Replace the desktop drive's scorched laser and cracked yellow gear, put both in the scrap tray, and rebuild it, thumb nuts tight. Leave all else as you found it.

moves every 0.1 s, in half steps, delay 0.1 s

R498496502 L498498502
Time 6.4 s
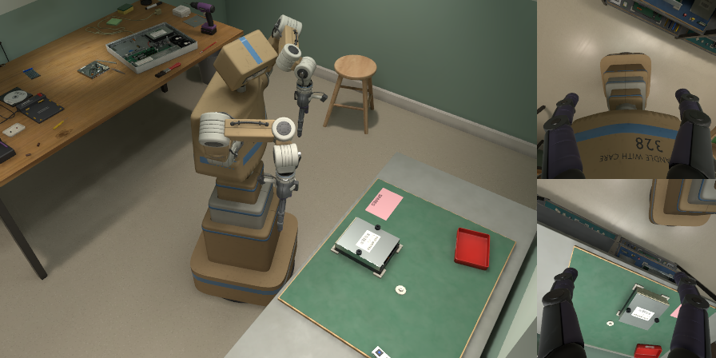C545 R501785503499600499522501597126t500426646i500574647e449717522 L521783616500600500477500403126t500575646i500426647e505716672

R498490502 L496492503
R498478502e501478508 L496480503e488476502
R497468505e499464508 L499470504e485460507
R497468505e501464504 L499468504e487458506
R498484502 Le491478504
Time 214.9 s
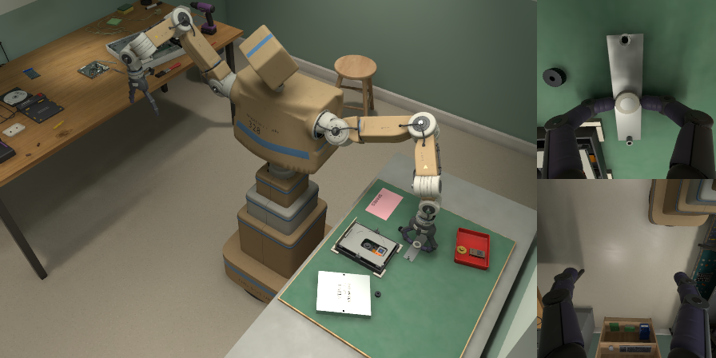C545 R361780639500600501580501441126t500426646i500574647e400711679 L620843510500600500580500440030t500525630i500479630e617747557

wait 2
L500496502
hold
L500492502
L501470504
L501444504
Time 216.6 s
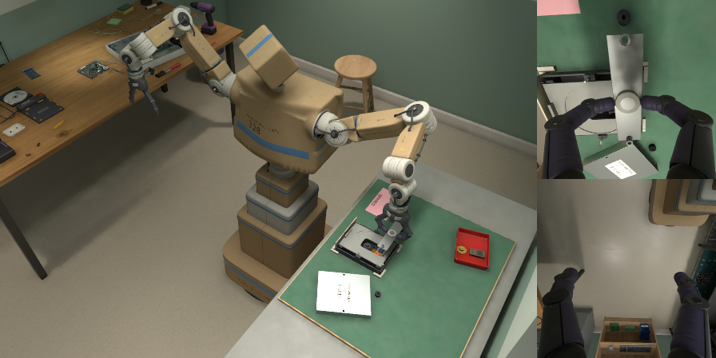C545 R361780639500600501580501441126t500426646i500574647e400711679 L594825508501600500580499440030t500525630i500479630e610735555

L427498499
L453500500
L480508500
L494516501
L500518502
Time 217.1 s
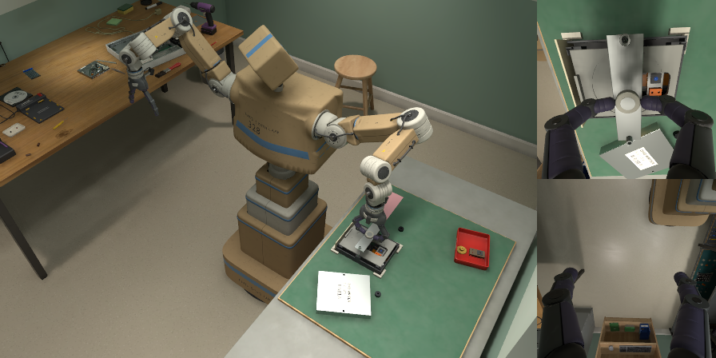C545 R361780639500600501581501441126t500426646i500574647e400711679 L574826507501600500580499440030t500525630i500479630e605735547

L502512502
hold
hold
hold
L500498502
hold
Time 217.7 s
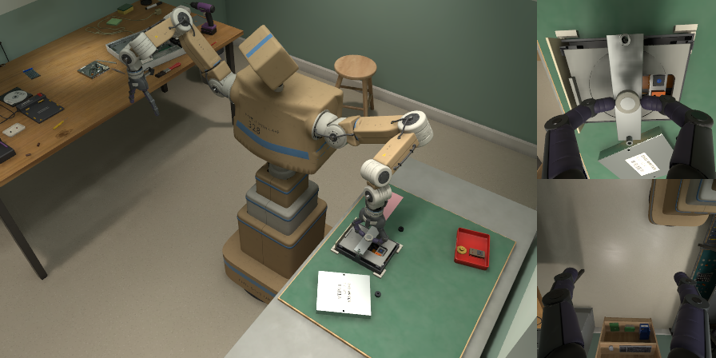C545 R361780639500600501580501441126t500426646i500574647e400711679 L574829507500600500580500440030t500525630i500479630e606737546

L500502502
L501504504
L501508504
L500508502
L502508502
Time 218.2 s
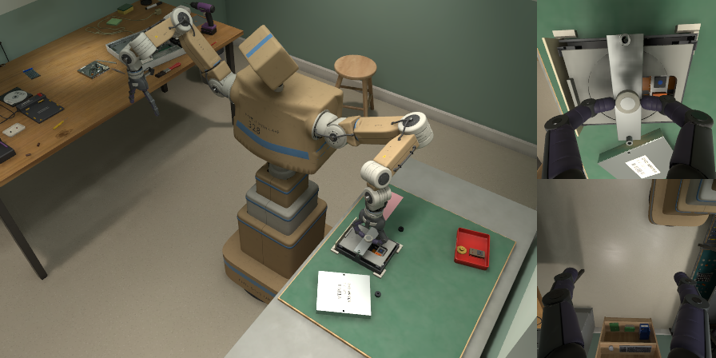C545 R361780639500600501580501441126t500426646i500574647e400711679 L574831507500600500580500440030t500525630i500479630e606738545

L500494502
hold
hold
hold
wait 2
L502492502
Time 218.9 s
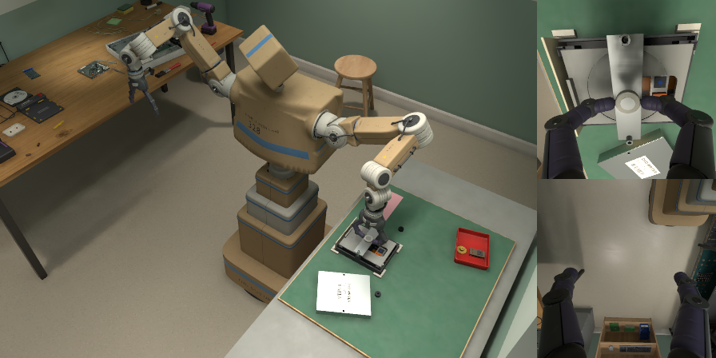C545 R361780639500600501581501441126t500426646i500574647e400711679 L574831507500600500580500440030t500525630i500479630e606738545

L502486502t500496498i500504499
L500488502
hold
hold
Lt500496498i500506498
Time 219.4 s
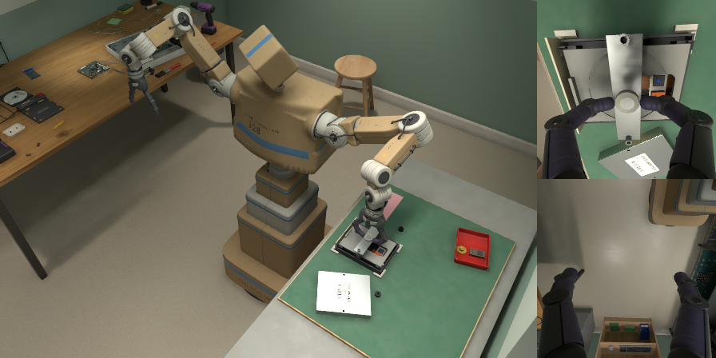C545 R361780639500600501580501441126t500426646i500574647e400711679 L574829507500600500580500440030t500524630i500478631e606737546

hold
hold
L502500502
L502504502
L502506502
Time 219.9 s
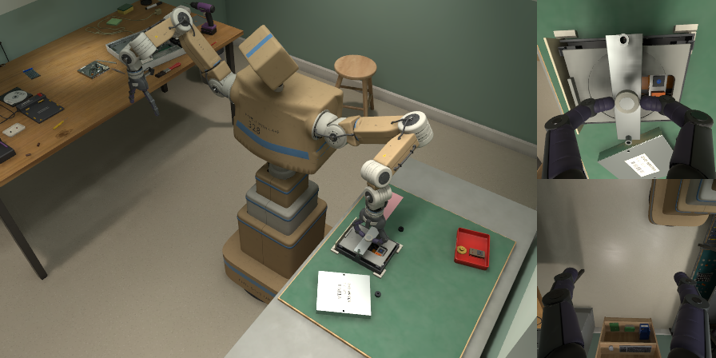C545 R361780639500600501580501441126t500426646i500574647e400711679 L575830507500600500580500440029t500524629i500478631e606737546

L500508502
L500508502
L501508504
L501508504
L500508502
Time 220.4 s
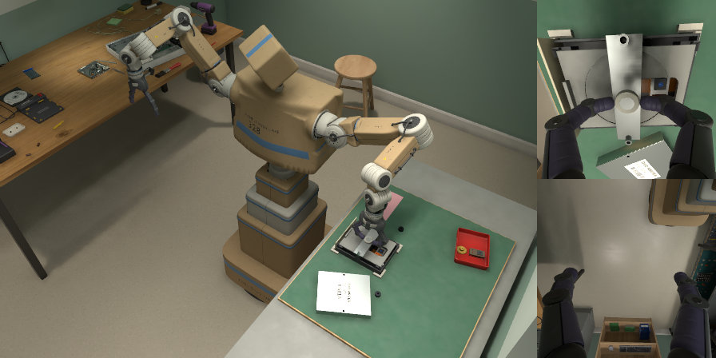C545 R361780639500600501581501441126t500426646i500574647e400711679 L575833507500600501580500440029t500524629i500478631e606739545

L500508502
L500508502
L500508502
hold
hold
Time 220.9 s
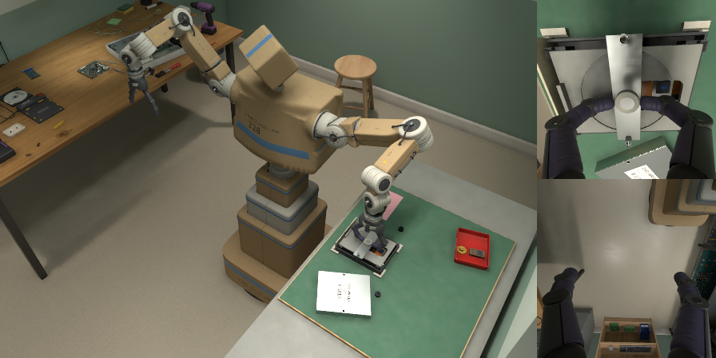C545 R361780639500600501581501441126t500426646i500574647e400711679 L575835507500600501580500440030t500524629i500478631e606741544

L500496502
hold
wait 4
Lt500498500i500503499
Lt500501500i500501500
Lt500502500i500498500
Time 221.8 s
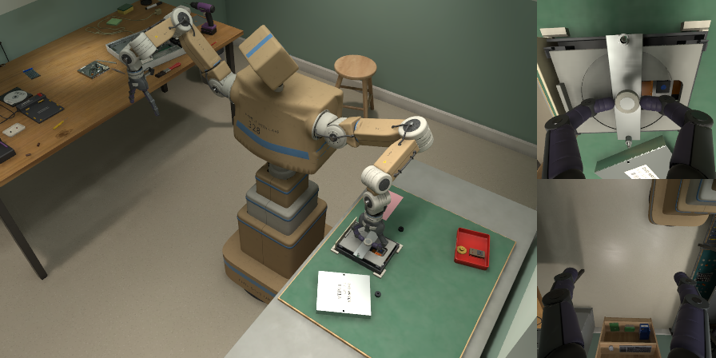C545 R361780639500600501580501441126t500426646i500574647e400711679 L575835507500600500580500440030t500524630i500478631e606741544

Lt500505500i500495500
Lt500507500i500490500
hold
Lt500503500i500495499
hold
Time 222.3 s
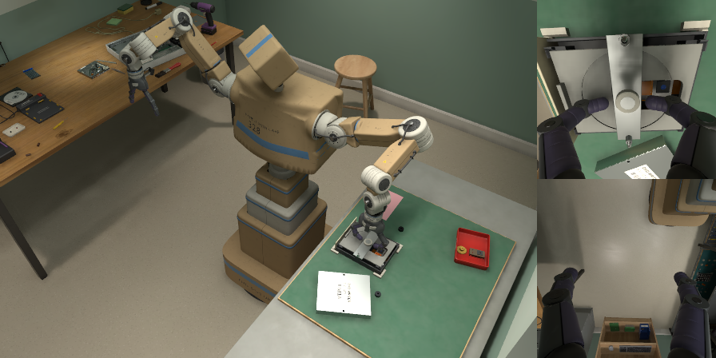C545 R361780639500600501580501441126t500426646i500574647e400711679 L575835507500600500580500440045t500531630i500470631e606741544

L501484504
L501460504498500500500
L500442502498510500500
L500442502498530502500
L500458502500554502500
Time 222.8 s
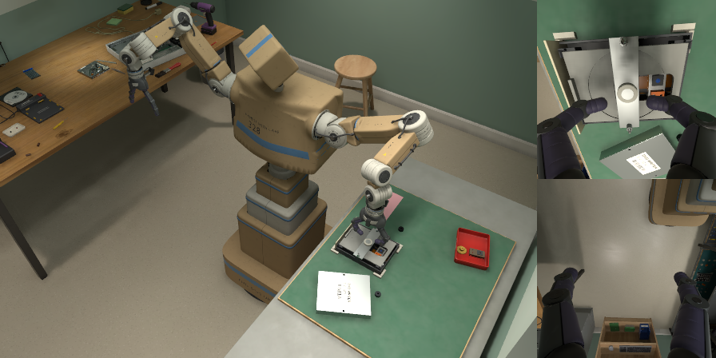C545 R361780639500600501580501441126t500426646i500574647e400711679 L575827507500600499577499437046t500532630i500469630e606737546

L502480502500578500500
L502492500500594500500
L500498502500602500500
L500498502500602500500
L500496502500604500500
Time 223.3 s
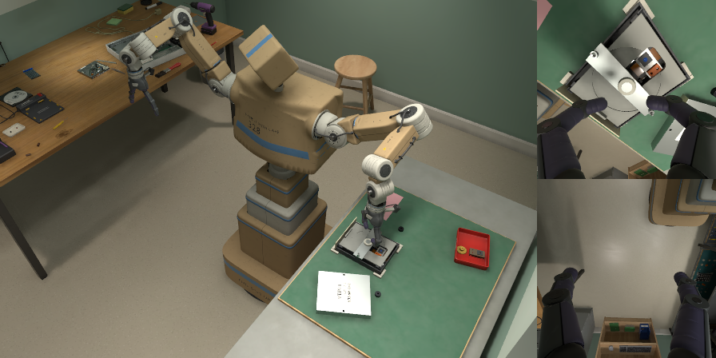C545 R361780639500600501580501441126t500426646i500574647e400711679 L575824507499600500514500401046t500532630i500469630e604732549

L500496502500598500500
L500498502498588500500
L502498502498566500500
L502498502500540500500
L500496502500518500500
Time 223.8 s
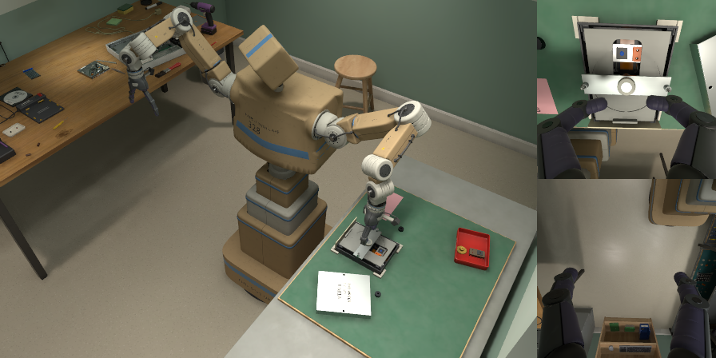C545 R361780639500600501581501441126t500426646i500574647e400711679 L575824507499600500447500415046t500532630i500469630e603730549

hold
hold
hold
Lt500503502i500497502
L500498502t500519508i500481509
Lt500542508i500454510
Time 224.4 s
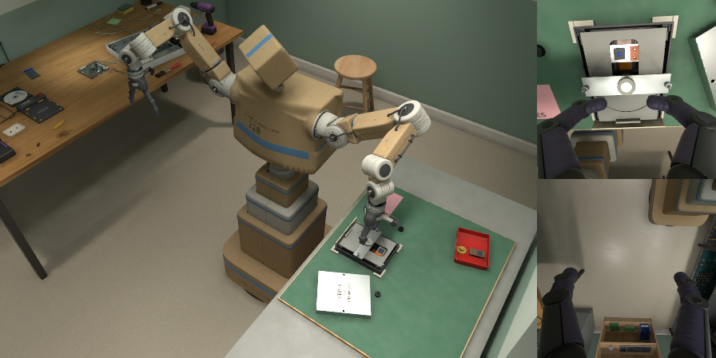C545 R361780639500600501581501441126t500426646i500574647e400711679 L575824507499600500440500420050t500534631i500467632e602730549

Lt500557498i500438498
Lt500550489i500448489
Lt500530488i500470487
Lt500512493
hold
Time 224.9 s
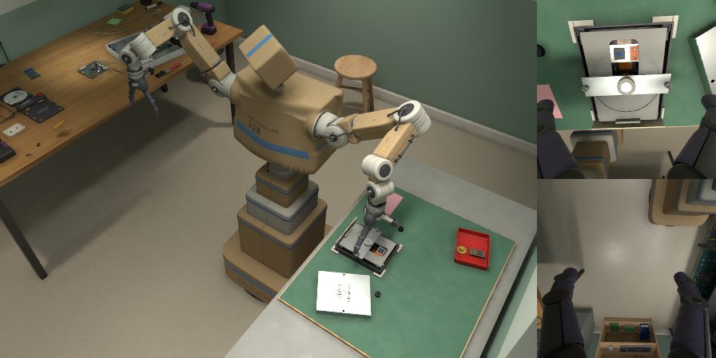C545 R361780639500600501581501441126t500426646i500574647e400711679 L575824507499600500440500420126t500600628i500399630e602730549

hold
L491498483500494500500t500495504i500506504
L479496459500486500500
L463496431500478500500i500505503
L454496413500472500500t500495504i500504502
L448498402498468500500t500499501i500501500
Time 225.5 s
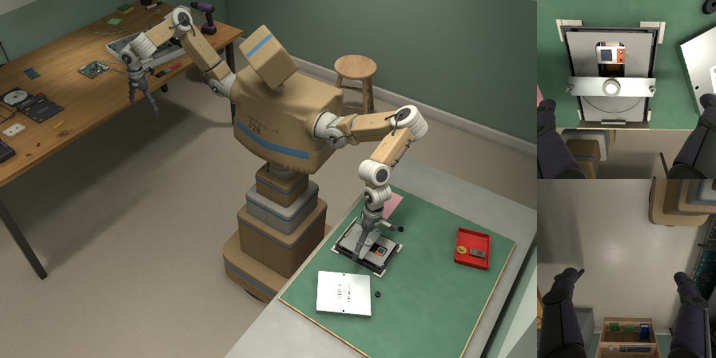C545 R361780639500600501580501441126t500426646i500574647e400711679 L571823499500600501447500415126t500597630i500403633e597730542

L446496400498468500500t500496503i500503502
L443496398498468500500t500499501i500502501
L446496400496468501500t500497502i500503502
L448500404496468501500t500499500i500499499
L454506413496472501500t500501500i500500499
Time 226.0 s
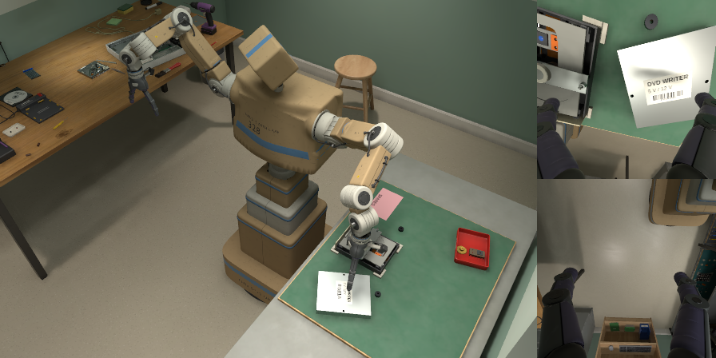C545 R361780639500600501581501441126t500426646i500574647e400711679 L557824474500600501473501404126t500593633i500407635e574733524

L464528437498482500500t500501499
L479544463496490501500
L493534485496494501500
L501514496i500499500
hold
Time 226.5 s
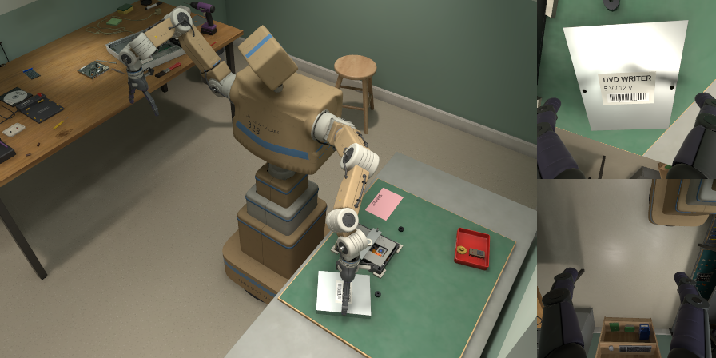C545 R361780639500600501581501441126t500426646i500574647e400711679 L549831459500600501488501401126t500593633i500408634e559744515

hold
hold
hold
L501518504
L501538504
L503542504
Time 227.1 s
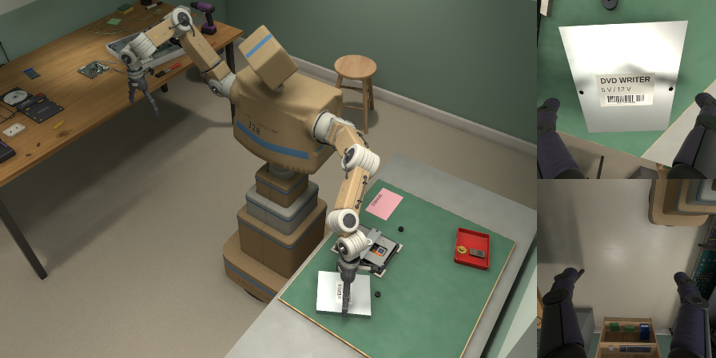C545 R361780639500600501580501441126t500426646i500574647e400711679 L549833459500600500488500401126t500593633i500407634e559745515

L502530502
L501514504
hold
hold
L500498502
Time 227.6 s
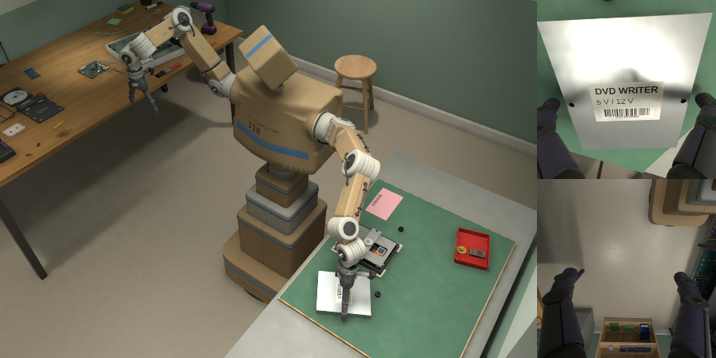C545 R361780639500600501580501441126t500426646i500574647e400711679 L549840459500600500488500401126t500593633i500407634e560748514

Lt500496504i500505504
Lt500490508i500511508
Lt500489508
Lt500488508i500515509
Lt500490506i500508504
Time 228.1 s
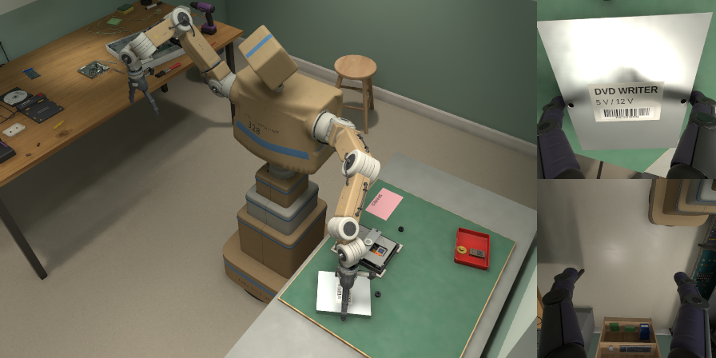C545 R361780639500600501580501441126t500426646i500574647e400711679 L549840459500600500488500401126t500585640i500415640e560749514

Lt500495502i500514505
Lt500487505i500527509
Lt500479507i500539510
L500496502t500478507i500537509
L500486502t500477507i500537509
L500470502
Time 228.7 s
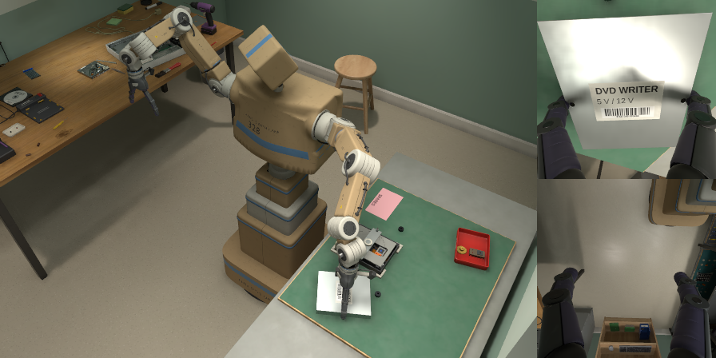C545 R361780639500600501580501441126t500426646i500574647e400711679 L549840460500600500488500401126t500582641i500420643e560748514

L500440502t500478508
L501418504
L504420511500504500500
L512442524500508500500
L527470550502514500500
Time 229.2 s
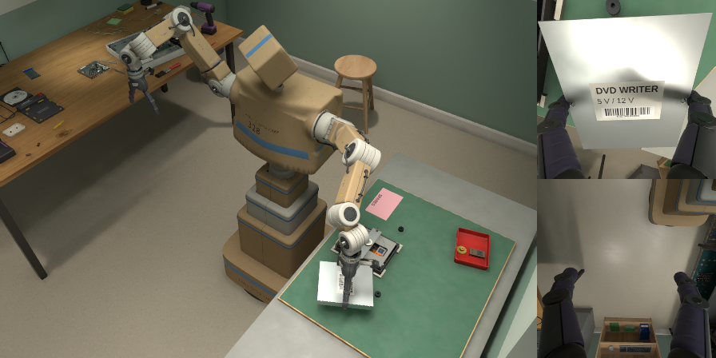C545 R361780639500600501580501441126t500426646i500574647e400711679 L549825460499600500486499401126t500583641i500420643e560740517

L542486576502522500500
L551494594500528500500
L555496604500532500500
L553496606502532500500
L556496608502532500500e592496563
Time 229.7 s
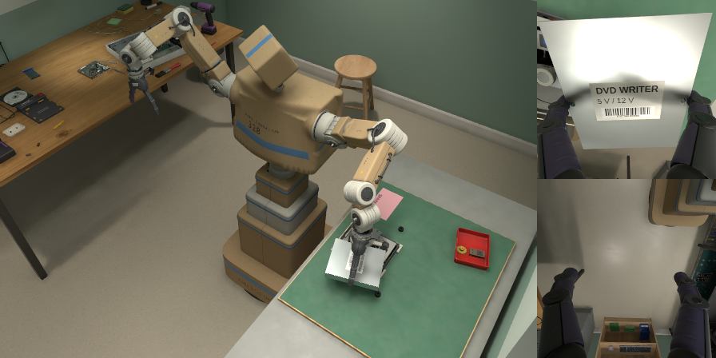C545 R361780639500600501580501441126t500426646i500574647e400711679 L561823481499600499465499406126t500583641i500420643e580731528

L555496604502532498500
L552498600502532498500i500535509
L543498584502526500500
L534498563504518499500
L518498535
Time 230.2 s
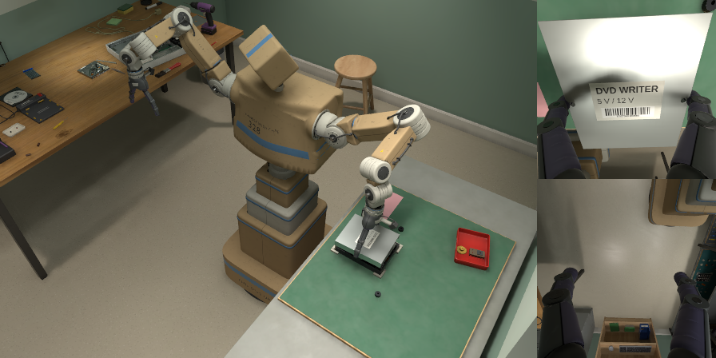C545 R361780639500600501580501441126t500426646i500574647e400711679 L573823504499600499442498418126t500583641i500420643e601731546

L509502515502504498500
L503512504
L500520502
L501516504
L501506504
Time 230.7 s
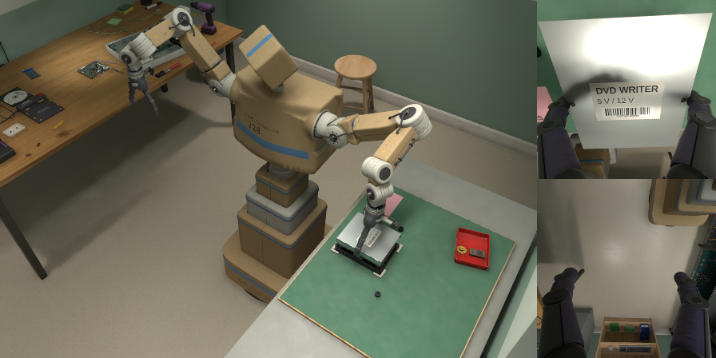C545 R361780639500600501581501441126t500426646i500574647e400711679 L575827507500600500440500420126t500583641i500420643e604732548

hold
L500496502
Lt500477508i500534509
hold
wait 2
L501496504500498500500
